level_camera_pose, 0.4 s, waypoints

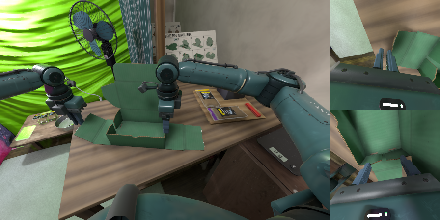R 8 353 337, 0 100 1, 8 -1 100, 81. L -361 384 364, -1 100 1, 100 1 -8, 11. Base. Head -14 41. Camera 436, 0 66 75, 100 0 0
R502588334500600501508499600081 L410596341499600501600501492011 B500500500 E500500

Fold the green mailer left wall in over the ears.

R502591334501600500508500600081 L418591341500600501600500492012
